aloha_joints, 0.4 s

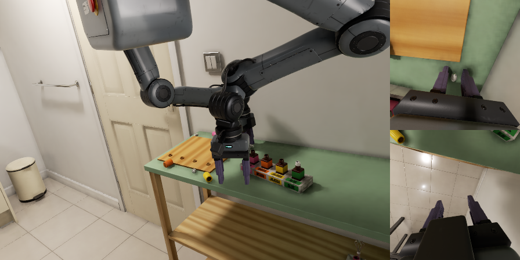R joints 61 23 -124 124 -65 -47 144, 150 -121 123, 0 0 -100, 71 -71 0, 60. L joints 6 -5 5 73 -4 -77 -72, 461 202 18, 4 -11 -99, 95 31 0, 32. Torso joints 657. Base. Camera -231 -683 538, 42 83 -36, 86 -50 -14
[0.100, -0.096, 0.080, 1.279, -0.061, -1.341, -1.265, 0.34, 1.059, 0.408, -2.163, 2.171, -1.140, -0.827, 2.508, 0.64, 0.657, 0.000, 0.000, 0.000]

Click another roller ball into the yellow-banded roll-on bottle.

[0.103, -0.094, 0.077, 1.264, -0.060, -1.327, -1.262, 0.00, 1.060, 0.408, -2.163, 2.172, -1.140, -0.827, 2.507, 0.64, 0.657, 0.000, 0.000, 0.000]
